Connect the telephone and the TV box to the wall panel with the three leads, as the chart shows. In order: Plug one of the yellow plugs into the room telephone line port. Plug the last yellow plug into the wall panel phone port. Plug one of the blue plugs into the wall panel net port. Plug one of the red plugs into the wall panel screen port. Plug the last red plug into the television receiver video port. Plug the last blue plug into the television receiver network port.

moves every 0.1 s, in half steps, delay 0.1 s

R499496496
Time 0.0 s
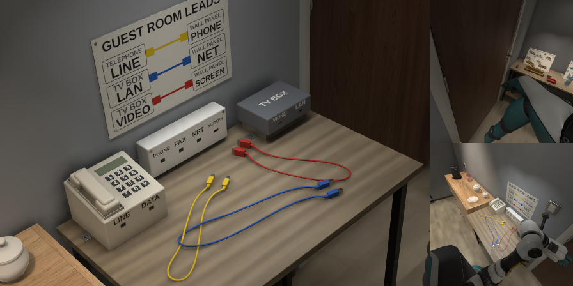C535 R590670657474587541559481578096t515488623i521606624m504606625r487607622l472604602e624692575

Rm500498500
Ri498500500m500481499r500489501l500498501
Ri496500500m500456485r500458494l502476507
Ri495500500m502446462r502437467l506446496
Rm502461457r503451448l507440468
Ri498500500m502484471l505464455
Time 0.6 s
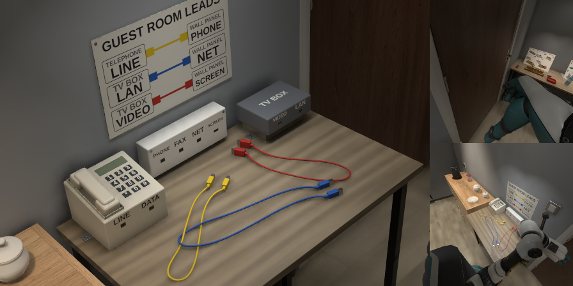C535 R590670657474587541559481579076t515488623i517605624m505552598r489548601l476560605e624692575

Rl501491466
Rm500499494l500501485
Rm500500495r500501495
Rl500500497 B501501503
B502505510
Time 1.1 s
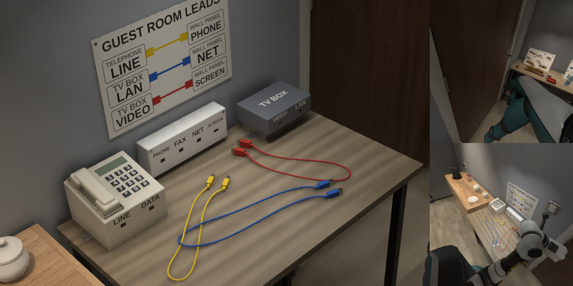C535 R589670657473587541559481579072t515488623i515606624m506543575r490540568l479539561e624692575

B504511519
B506516529
B507521539
B509527549
B510532557
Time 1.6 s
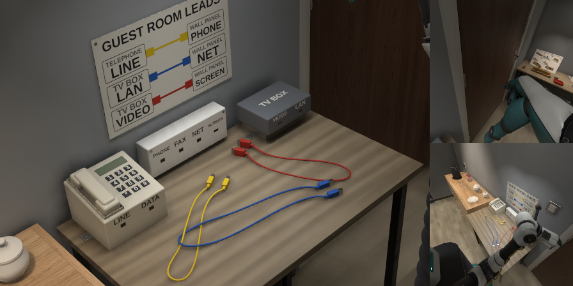C535 R567670651470587538551481584072t515488623i515606624m506544574r490540566l478539559e606692571

B512536565
B512538571
B513541577
B513544580
B514546584
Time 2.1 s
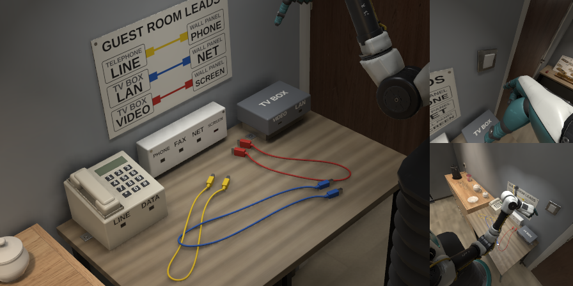C535 R514670625461587530529481594072t515488623i515606624m506544574r490540566l478539559e570692556

B514547586
B514547585
B514547585
B514545582
B513544580
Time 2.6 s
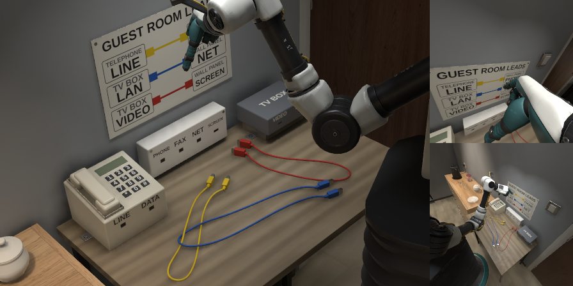C535 R459670575454587517500481598072t515488623i515606624m506544574r490540566l478539559e533692528

B513541575
B512538569
B511533561
B509530555
B508525546
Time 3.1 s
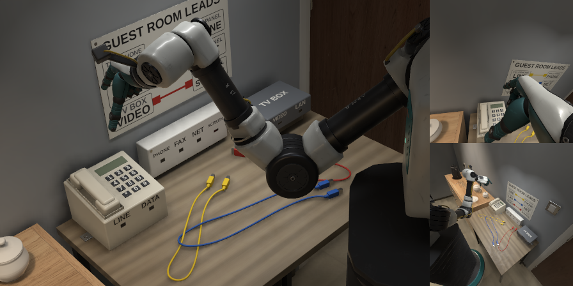C535 R427670524452587505475481595072t515488623i515606624m506544574r490540566l478539559e512692498

B507520537
B505514527
B503509517
hold
hold
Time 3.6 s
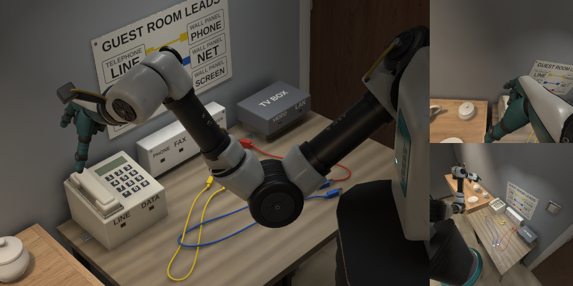C535 R418670501451587500466481592072t515488623i515606624m506544574r490540566l478539559e506692486

hold
hold
hold
hold
hold
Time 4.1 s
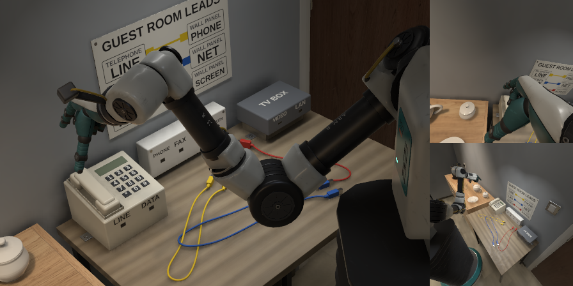C535 R418670502451587500466481592072t515488623i515606624m506544574r490540566l478539559e506692486

hold
hold
Rt500506502i500494502
R501494498t500512502i500489502
Rt500511501i500488501
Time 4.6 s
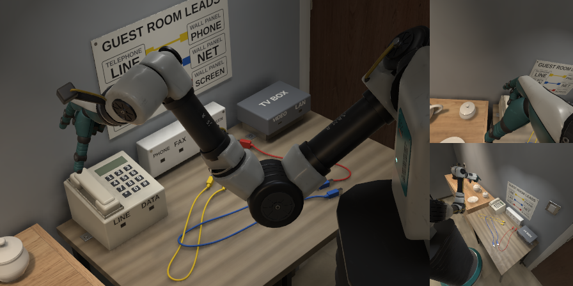C535 R418669501451587500466481592063t515494625i515599626m506544574r490540566l478539559e506692486

Rt500511500i500489500
Rt500509499i500490499
R503496497t500510500i500489500
Rt500511500i500488500
Rt500511500i500488500
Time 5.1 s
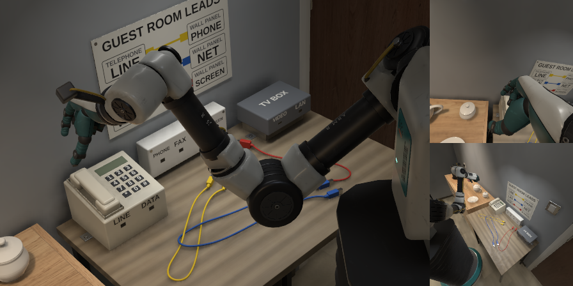C535 R418669501451587500466481592036t515511625i515580626m506544574r490540566l478539559e506692486

Rt500510500i500488500
R505494494t500509500i500495500
Rt500504500
Rt500502499i500494499r500500499
Rt500504500i500497500r499500500
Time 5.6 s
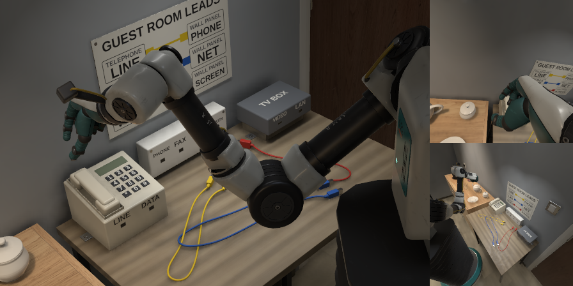C535 R418669501451587500466481592020t515522624i516570625m506543574r490540566l478539559e506692486

Rt500504499i500496499r500500499
Rt499500500i500501500r500500501
Rt500502500i500498500r500501500
R502496499t500499500i499501500
R501496504501504502500t500505499i500496499m500500499r500500499
R502498512503506503500t500500501i500501500m500500501r500500501
R501500518504510505500t500500501m500500501r500500501
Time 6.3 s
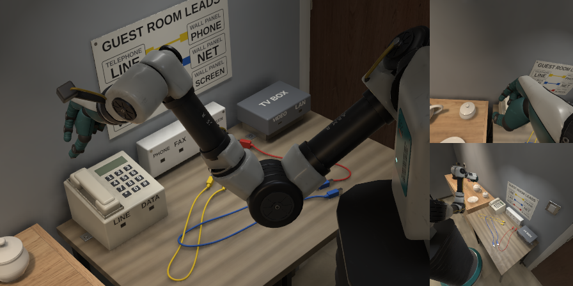C535 R418669502451587501467481592013t515527624i516566625m506543574r490540565l478539559e506692486

R499500525506514505500
R499500532506518506500
R501500537509520508500
R501502546510522512500
R503500551512524513500
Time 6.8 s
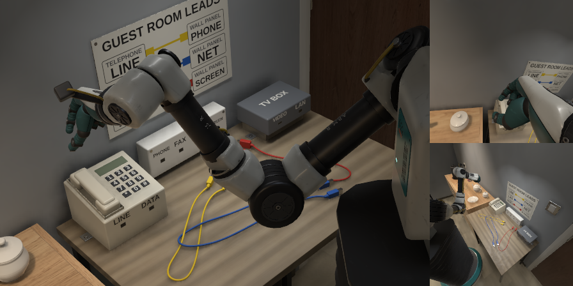C535 R417669510447584512480474595015t515526625i516568625m506543575r490540566l478539559e507694487

R505498557515526514500
R507494558517528516500
R509492564520528517500
R512490567522530518500
R517486568527530519500
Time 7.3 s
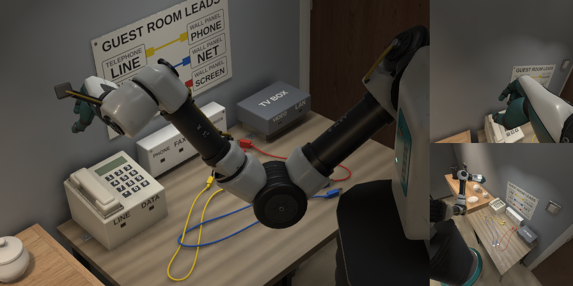C535 R418669526442574535506461592015t515526625i516568625m506543575r490540566l478539559e509696491

R520482567529528520500
R522476566534526521500
R524472564536526522500
R526466559541524523500
R528462552545520524500
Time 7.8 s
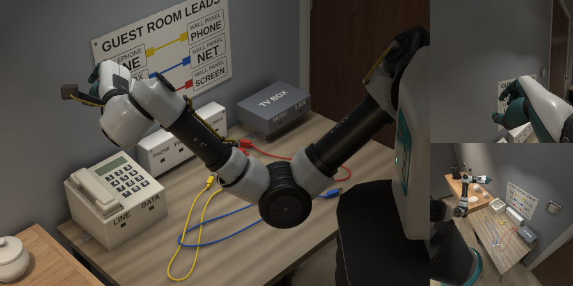C535 R423663544442550565534443575015t515526625i516568625m506543575r490540566l478539559e512700494

R529458546549516523500
R525456534552512520500
R512452511551500518500
R493450483550482518500
R481450466546468521500
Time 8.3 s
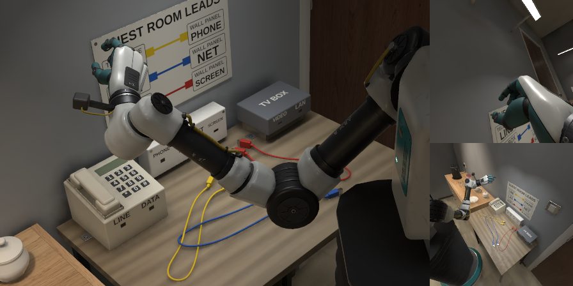C535 R427652553442509581550426544015t515526625i516568625m506543575r490540566l478539559e516704497

R479452458545460524500
R480458456542454523500
R478470448539448517500
R476482442535444510500
R474496437530440501500
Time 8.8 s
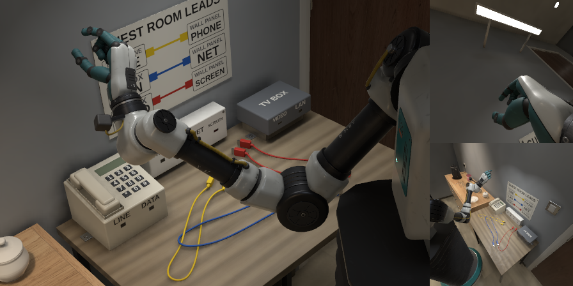C535 R421641542419473552549420535015t515526625i516568625m506543575r490540566l478539559e521708500

R474510435525438494500
R474526435521438487500
R473540439516440478500
R474556443510442470500
R480568450503446463500
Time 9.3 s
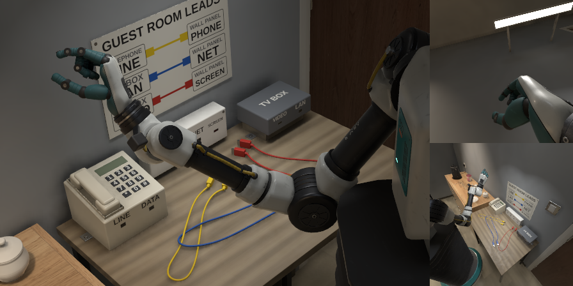C535 R413648525403477501522410538015t515526625i516568625m506543575r490540566l478539559e527712504

R485580457497450457500
R489588466491456450500
R492598475487464445500
R500606485482472441500
R508608498479482439500
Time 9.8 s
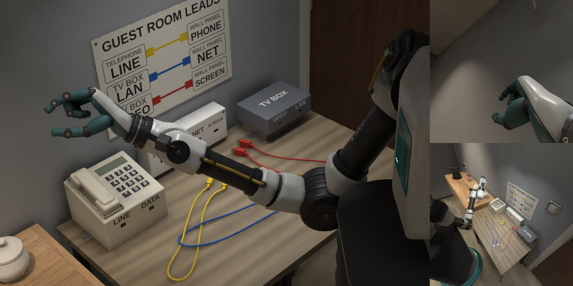C535 R409671515407514465471414542015t515526625i516568625m506543575r490540566l478539559e533715507

R514610510474492437500
R521608521472500437500
R528606531471510438500
R537602539471518440500
R543596545470528444500
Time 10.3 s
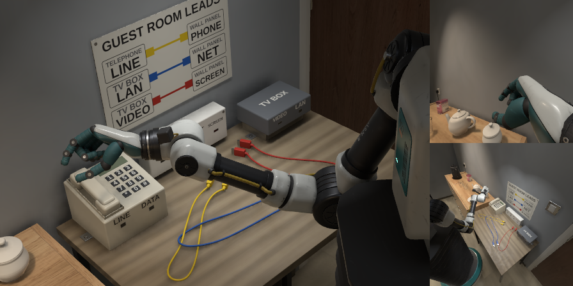C535 R414700519425549455434452558015t515526625i516568625m506543575r490540566l478539559e540718511

R550590554471534446500
R555584558474542449500
R561572563476548455500
R568566565480552460500
R570556566483556465500
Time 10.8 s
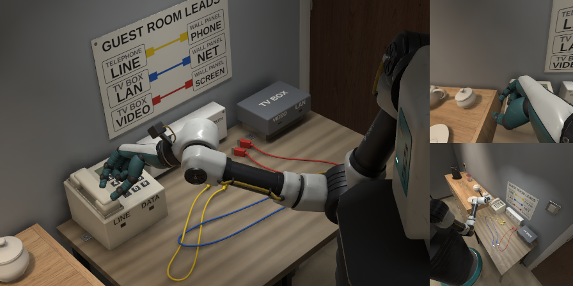C535 R427722534437568463446496584015t515526625i516568625m506543575r490540566l478539559e546719514

R575548567487558471500
R576538565489562476500
R580530563492562480500
R579520560495562485500
R580514557498560488500
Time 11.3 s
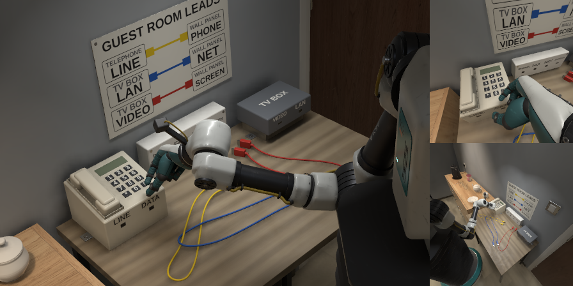C535 R446734552440579486494513599015t515526625i516568625m506543575r490540566l478539559e551720517

R578508551501558491500
R575502546505556494500
R571496541507554496500
R569492535510552497500
R566488530510548499500
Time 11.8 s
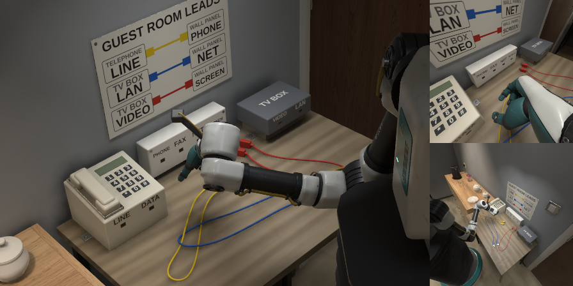C535 R465735565445582516542510590015t515526625i516568625m506543575r490540566l478539559e555720519

R562488525511544503500
R555486521511538503500
R551486518511534503500
R546484515509532503500
R541486511509528503500
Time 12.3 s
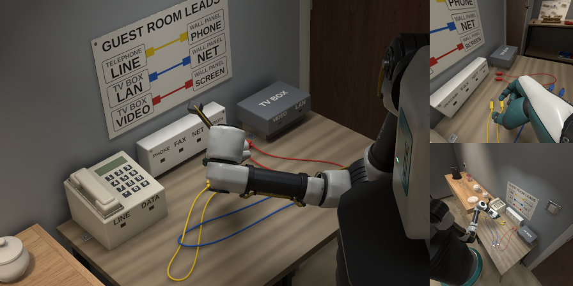C535 R480733572454578541570503572015t515526625i516568625m506543575r490540566l478539559e558720520

R534486508509524503500
R529488506509520501500
R522490504507516502500
R515492502504512501500
R511494501502506501500
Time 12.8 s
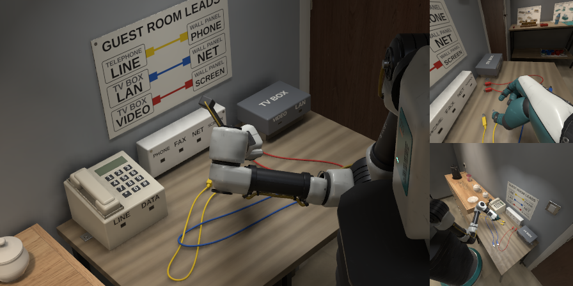C535 R488730575460574554581501558015t515526625i516568625m506543575r490540566l478539559e559720521

hold
hold
hold
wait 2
R498498499
hold
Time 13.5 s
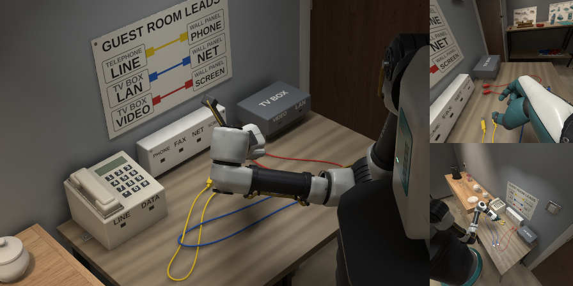C535 R488730575461574555582501557015t515526625i516568625m506543575r490540566l478539559e560720521

hold
R499496496
hold
hold
R498514501497506497500
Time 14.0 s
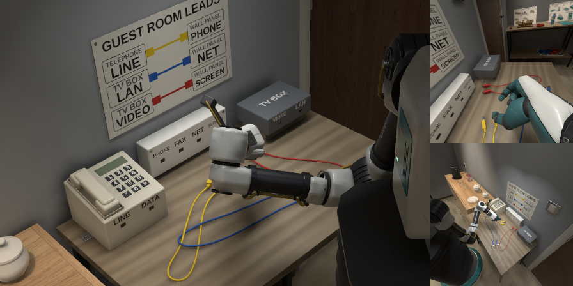C535 R488730575461574555582501557015t515526625i516568625m506543575r490540566l478539559e559720521

R495534506492510494500
R492556509484516490500
R489568512480518489500
R488570510479520487500
R490566509482518489500
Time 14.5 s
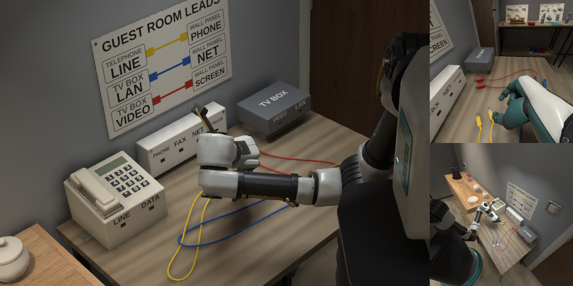C535 R487744578474583550589501546015t515526625i516568625m506543575r490540566l478539559e552719522

R494550506485514492500
R497536503490510495500
R500516500
R499504498
hold
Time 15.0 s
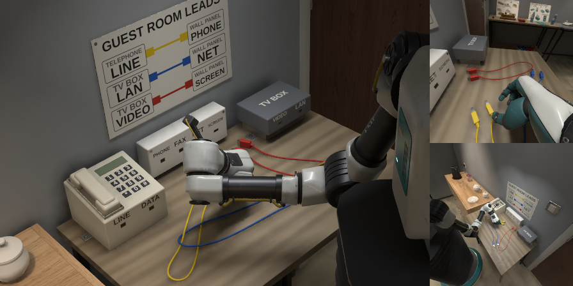C535 R486752578481587545592500539015t515526625i516568625m506543575r490540566l478539559e546717523

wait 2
R499506504498500501500
R497516511
R495526516
R495530518499502498500
R495530516
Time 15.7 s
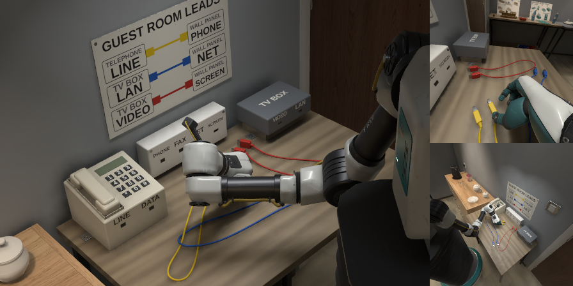C535 R485758581482588545592500538015t515526625i516568625m506543575r490540566l478539559e545716524

R495524512
R496518507
R497512505
hold
hold
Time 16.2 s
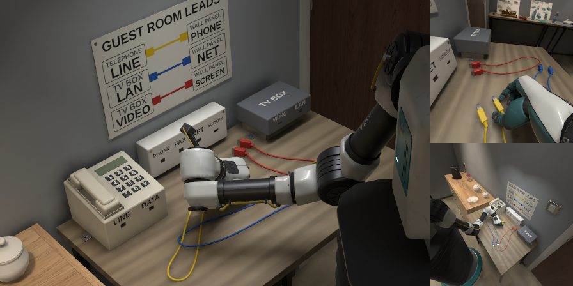C535 R484762584482588545592500538014t515526625i516568625m506543575r490540566l478539559e543716524

hold
Rt499506499i499496500
R502500499500500500500
Rt500506500i500496500
Ri500495500
Rt499504500
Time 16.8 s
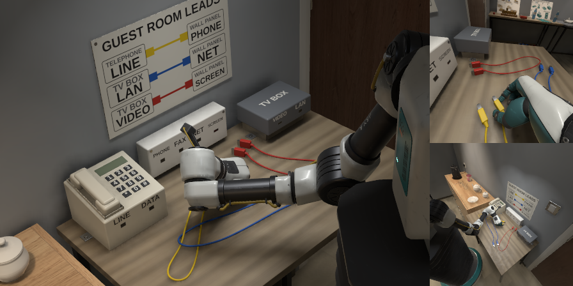C535 R484762584481588544592500538008t516531625i515564625m506543575r490540566l478539559e543716524

Rt499505500i500495500
Rt499502499i500498499
Rt500512496i502489496m500500498r500500498l501501499
Rt501522491i503480492m500500497r500500497l501501497
Rt502528488i505476489m500500497r500500497
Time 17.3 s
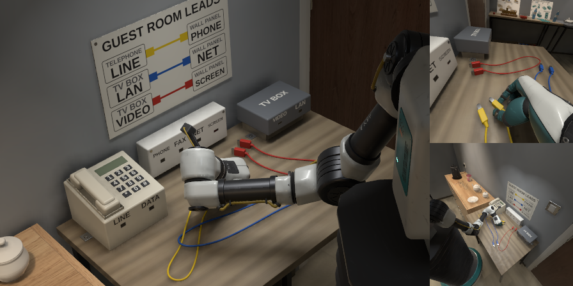C535 R484762584481588544592500538002t516534624i516558624m506544574r490541565l479539559e543716524

Rt502526489m500500497r500500497l501500497
Rt502522491i504479491m500500497r500500497
R501498498t502520492i504481492m500500497r500500497l500500498
Rt500512496i502489496m500500497r500500497l500500498
R501494498t500509497i500490496m500500497l500500498
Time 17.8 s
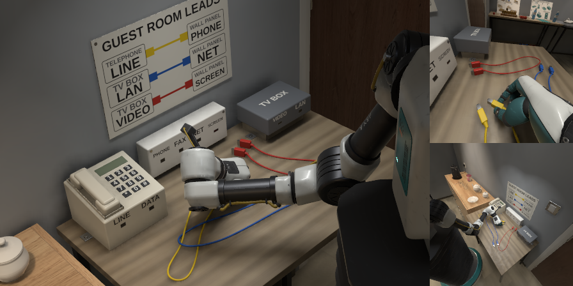C535 R484762584482588544592500538000t516536623i519558625m506544569r490540561l479540554e543716524

R501488498t501512496i499487495m500500497r500501497l500501498
R501482498t502510497i501489496m500500497l500501498
R499476498t502510497i501490497m500500497r500501498
R499472498r500501498l500501499
R502468499m500501498
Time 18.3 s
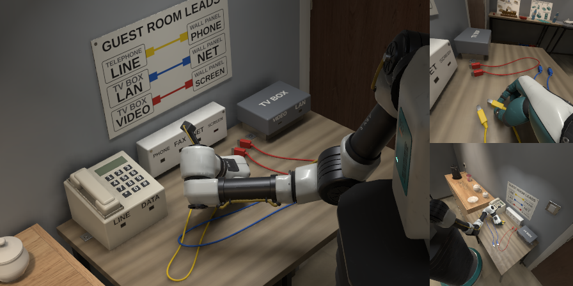C535 R484760584482588544592500538001t516535624i516559625m506544564r490541557l478541552e543716525

R502468499
Rr499501499
R499490498
hold
hold
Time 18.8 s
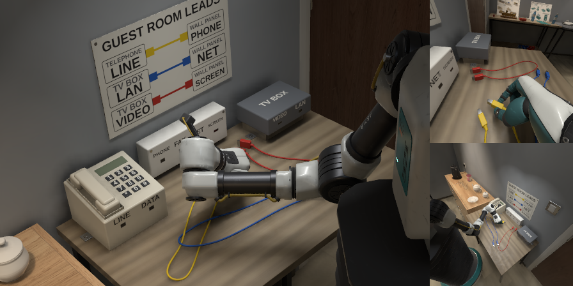C535 R484755584482588544592500538002t516535624i516559625m506545563r490543556l478541551e543715526

hold
R498480492499500502500
R491466484497498505500
R477462467491496517500
R466474450482492531500
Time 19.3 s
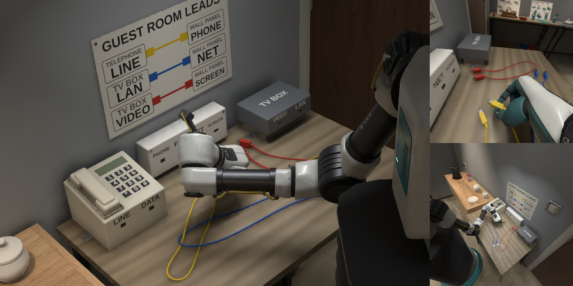C535 R481751581477588542592505539002t516535624i516559625m506545563r490543556l478541551e544716525

R459486439475490543500
R455494436473488548500
R453498435473488550500t503512497i502489496
R452498433473486550500t503514495i502486494
R452500433472486551500t503517494i503483493
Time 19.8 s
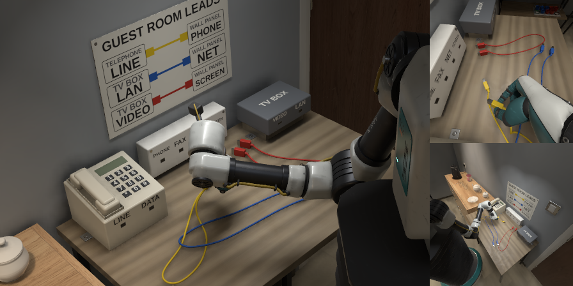C535 R469749565441579520578547542001t516535624i516558625m506545563r490543556l478541551e551718524

R450500434472486551500t503520492i504481492
R450500434472486551500t503522491i504479491
R450502434472486551500t503524489i503476488
R450502434472486551500
R450504432472486551500
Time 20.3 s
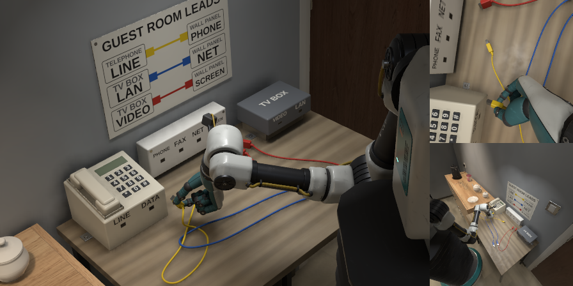C535 R455749548413549496546583533000t516537623i518558625m506545563r490543556l478541551e561720522

R448504432472486551500t505523490
R448504432472488551500
R449504436473488548500
R449506442474488546500
R449514470481490535500
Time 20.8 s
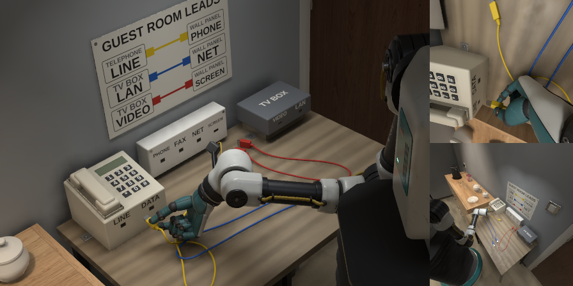C535 R442749532402508480506599514000t516537623i518558625m506545563r490543556l478541551e565722517

R451522496487494525500
R461520516
R475518520499498504500t506524490
R488506514
Rt501518494i501482493r500501500
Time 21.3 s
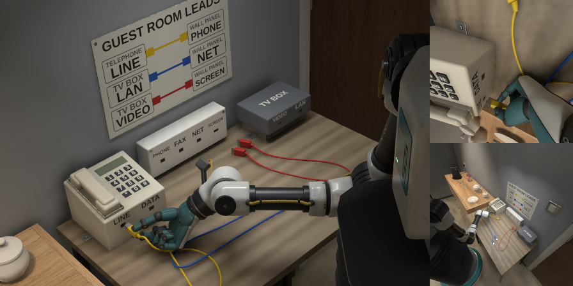C535 R434753534403496477494600508000t516536623i518558625m506545563r490543556l478541551e559721519

R499498498500500500500t500510497i499489497
hold
R499498498t502512497i501488496
Ri502487496
hold
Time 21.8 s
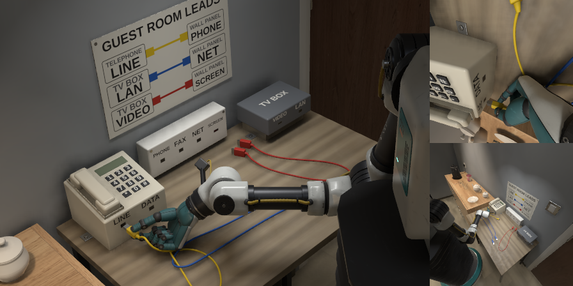C535 R434753534403496477494600508001t514536624i516559625m506545562r490543556l478541551e559721519

hold
hold
Rt502513496i502486495
hold
hold
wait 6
